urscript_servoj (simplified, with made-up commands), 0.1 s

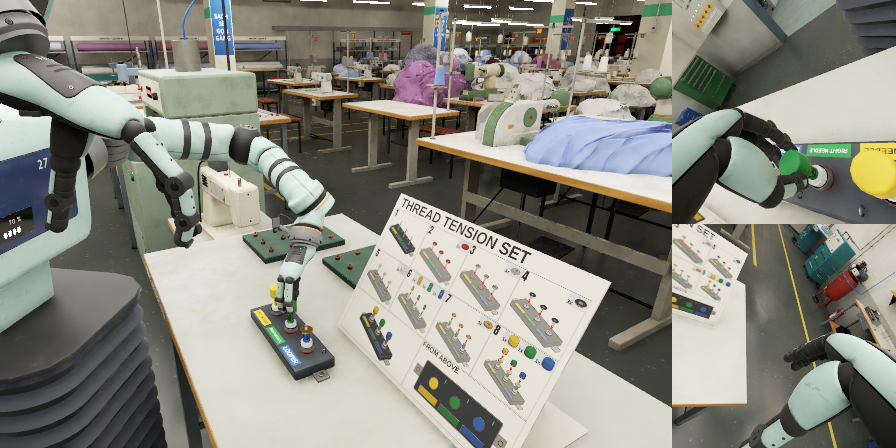R joints 105 95 -65 112 -117 98 -166, 470 -309 1224, 0 0 -100, 100 0 0, 81, tips 13 -10 103, 18 89 104, 3 90 105. L joints 67 60 -71 96 130 -62 -45, 464 145 879, 1 -3 -100, 12 99 -3, 17, tips 15 -26 103, 21 -57 105, 4 -54 105. Torso joints 253. Base. Camera 664 -575 1336, -14 92 -37, 99 15 -1
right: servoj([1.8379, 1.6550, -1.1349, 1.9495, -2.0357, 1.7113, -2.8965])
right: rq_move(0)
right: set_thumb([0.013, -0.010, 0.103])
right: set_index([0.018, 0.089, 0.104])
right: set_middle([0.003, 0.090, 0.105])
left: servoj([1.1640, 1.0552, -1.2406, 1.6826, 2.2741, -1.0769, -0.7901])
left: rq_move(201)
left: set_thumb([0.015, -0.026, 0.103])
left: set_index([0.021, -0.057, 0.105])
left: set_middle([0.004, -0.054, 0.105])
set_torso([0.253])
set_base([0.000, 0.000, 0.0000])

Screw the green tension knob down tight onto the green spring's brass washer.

right: servoj([1.8389, 1.6610, -1.1329, 1.9553, -2.0334, 1.7118, -2.8956])
left: servoj([1.1657, 1.0563, -1.2428, 1.6901, 2.2768, -1.0833, -0.7865])
left: rq_move(249)
left: set_thumb([0.007, -0.057, 0.087])
left: set_index([0.018, -0.040, 0.099])
left: set_middle([0.005, -0.039, 0.097])
set_base([0.000, 0.000, 0.0002])
